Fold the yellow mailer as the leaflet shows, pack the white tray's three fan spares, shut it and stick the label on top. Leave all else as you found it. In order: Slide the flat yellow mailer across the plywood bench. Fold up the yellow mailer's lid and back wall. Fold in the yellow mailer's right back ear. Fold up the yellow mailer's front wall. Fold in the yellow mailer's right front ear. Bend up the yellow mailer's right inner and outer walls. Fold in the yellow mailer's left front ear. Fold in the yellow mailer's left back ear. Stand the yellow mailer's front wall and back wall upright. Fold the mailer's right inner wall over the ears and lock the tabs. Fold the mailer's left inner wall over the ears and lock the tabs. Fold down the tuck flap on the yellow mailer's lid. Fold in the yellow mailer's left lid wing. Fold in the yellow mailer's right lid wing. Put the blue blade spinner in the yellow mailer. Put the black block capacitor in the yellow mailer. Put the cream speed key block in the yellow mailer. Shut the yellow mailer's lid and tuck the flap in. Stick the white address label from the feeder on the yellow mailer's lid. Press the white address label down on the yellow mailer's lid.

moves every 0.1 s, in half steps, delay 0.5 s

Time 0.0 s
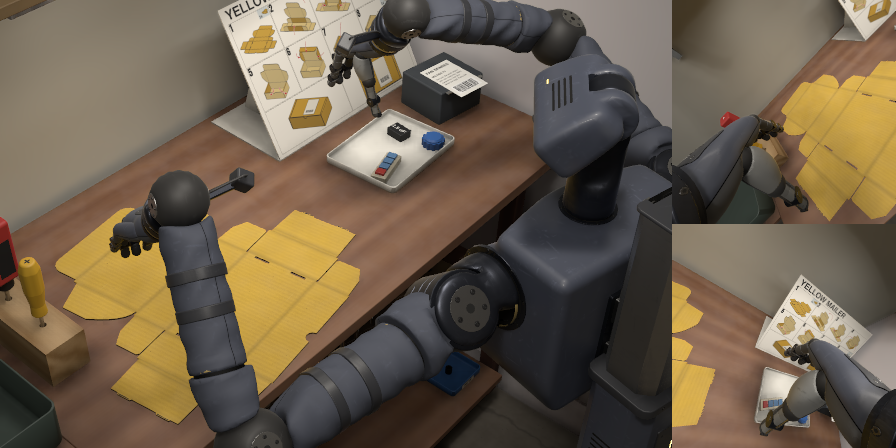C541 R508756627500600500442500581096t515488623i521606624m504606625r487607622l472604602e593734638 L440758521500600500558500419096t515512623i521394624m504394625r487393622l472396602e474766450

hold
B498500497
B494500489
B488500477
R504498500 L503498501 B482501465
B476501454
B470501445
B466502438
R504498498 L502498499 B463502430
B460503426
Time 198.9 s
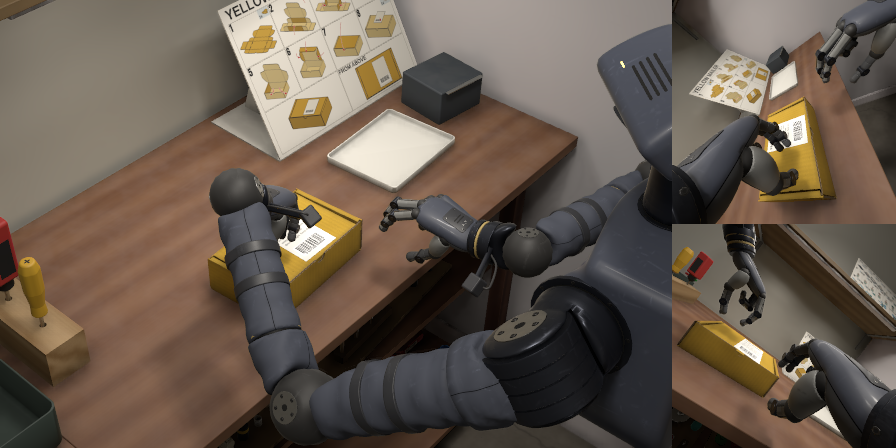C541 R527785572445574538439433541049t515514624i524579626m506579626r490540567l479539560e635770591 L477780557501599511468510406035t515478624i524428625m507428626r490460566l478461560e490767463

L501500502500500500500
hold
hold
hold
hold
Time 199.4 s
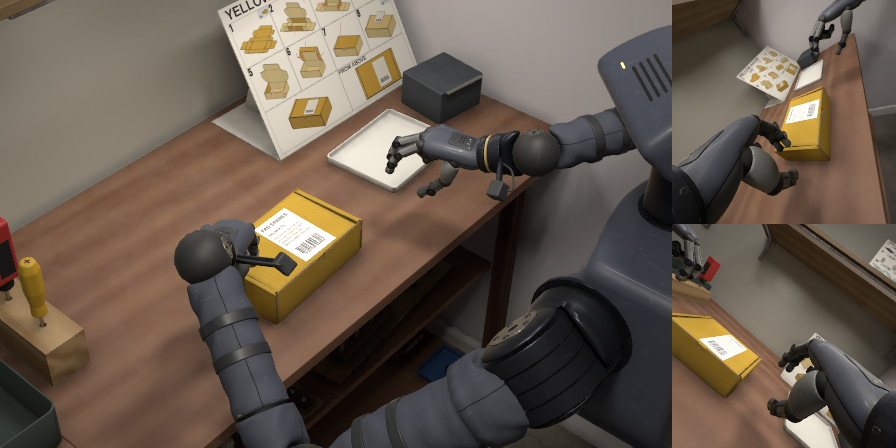C541 R530774595447582523425442532050t515514624i524579626m506579626r490540567l479539560e652743601 L465775536503597525488525404035t515478624i524428625m507428626r490460566l478461560e491773440

R500500496
hold
hold
hold
R482516473503510505500t500508500i500492500m500492500 L503504543497508508500
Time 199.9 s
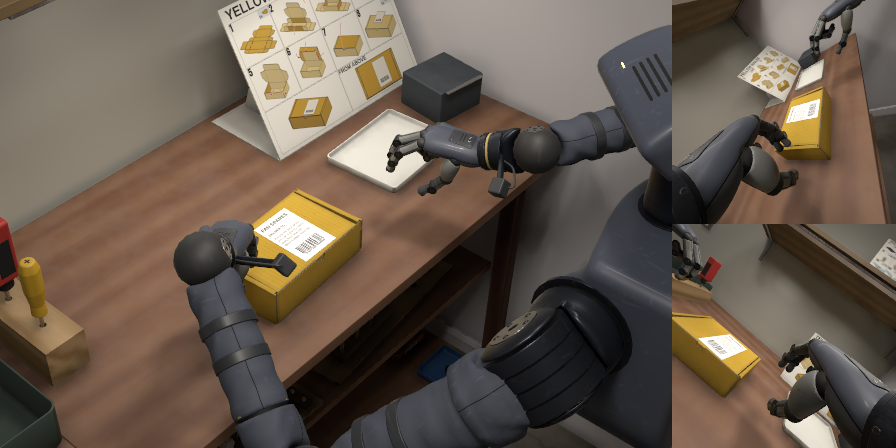C541 R531775595447582523425442531050t515514624i524579626m506579626r490540567l479539560e652743601 L466775536503597525488525404035t515478624i524428625m507428626r490460566l478461560e491773440

R462534445507518510500t500513500i500488500m500487500 L506508586494516516500
R453542434508522512500t500512500i500487500m500487500 L506512608492520520500
R452540437508522512500t500509500i500494500m500494500 L505512607492518520500
R454536433509522514500t500504500i500496500m500496500e413590453 L508510603492518520500
R455536431509522514500t500500499m500498499e412584442 L508508600492518520500
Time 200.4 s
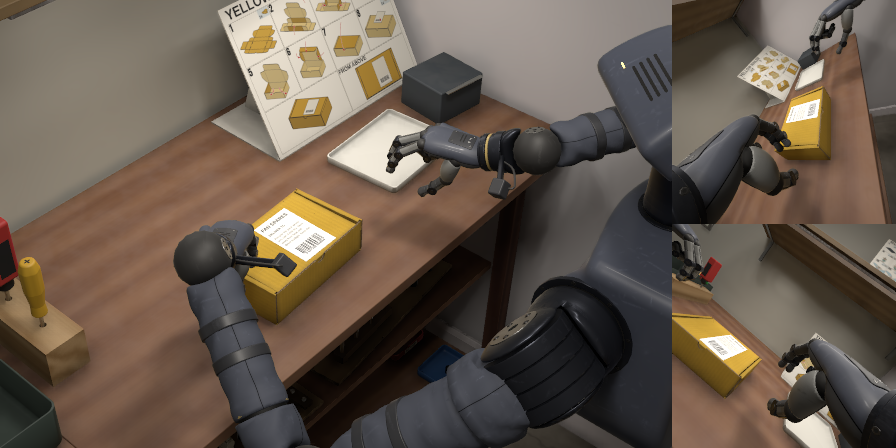C541 R530775595447582523425442531050t515514624i524579626m506579626r490540567l479539560e652744600 L466775536503597525488525404035t515478624i524428625m507428626r490460566l478461560e491773441

R454538433509522514500t501506498i499494499m500494498r500500498l500500499e414578433 L509510602493518519500
R453540436508522512500t500501500i500499500m500499500r500500499l499500500e420570426 L512516603495516518500
R456540446507518510500t500505499i500497499m500497499r500500499l500500499e431554431 L525530592497512512500
R461542461506514508500t499499501i500502500m500502501r500500501l500500501e445538442 L537542576499506507500
R467542487505510506500e467520463 L532544547
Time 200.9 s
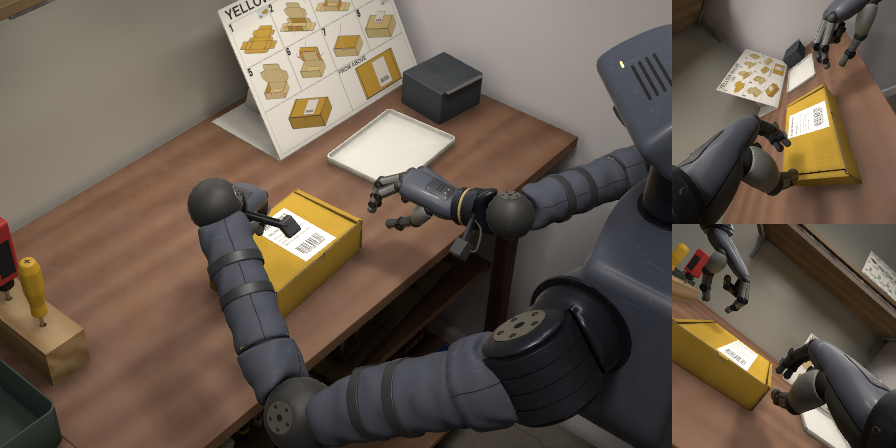C541 R519784579444574538438433540021t515529625i524565626m506566626r490540567l479539560e632767593 L467778562491598518469515406035t515478624i524428625m507428626r490460566l478461560e489765464

R474542506e482508482 L516536523
R477534516500500500500t500499500 L503532507
R478524515 L503530501500500500500
R487512511 L502518499496500502500
R495504504 L500514500493500503500
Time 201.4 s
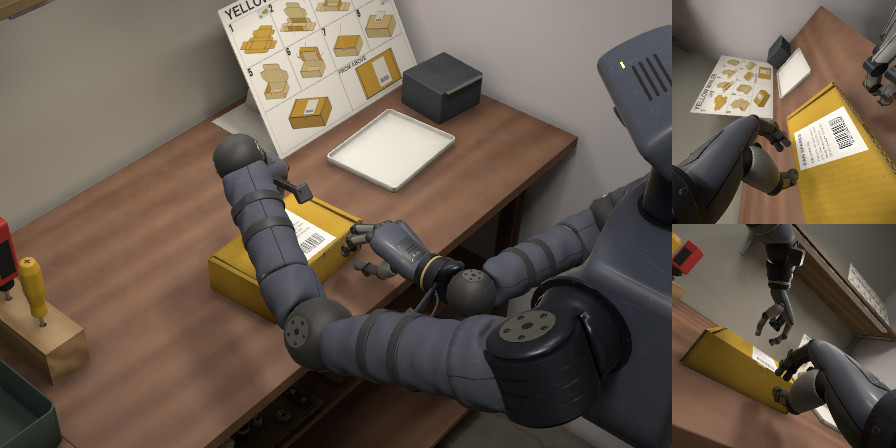C541 R507794565445565553453424545014t515533624i524561625m506562625r490540566l479539559e612784575 L472784586482597515456506410035t515478624i524428625m507428626r490460566l478461560e496755487

L498512501491500504500
L501512497489500505500
L510514489491500500500i500499501
L523514478490498494500
L531516472490498489500
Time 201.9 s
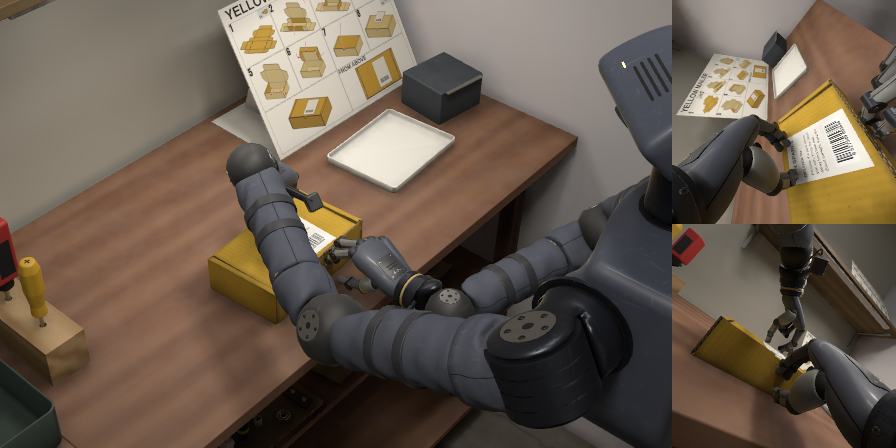C541 R502802567446564554455423545018t515530624i523563625m506563626r490540566l478539560e609785572 L474790589480597515456505410034t514478624i524428625m507428626r490460566l478461560e499756490

L531516472489500487500
L531516472489500487500i502498501
L533516473488500488500
Rm500500499 L533516473488500488500
L533516471488500488500i502497501
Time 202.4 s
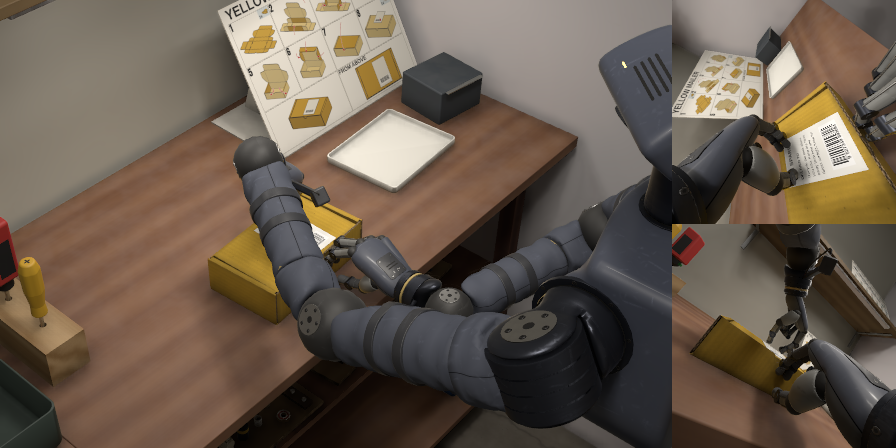C541 R502802568445564554455423545018t515530624i523563625m506563626r490540566l478539560e609785573 L477790588480597509457499410034t515478624i523430625m507428626r490460566l478461560e499755490

L533516471489500487500
L529516473490500489500i502496501
Rm501501501 L520516481
hold
L502514495495500498500
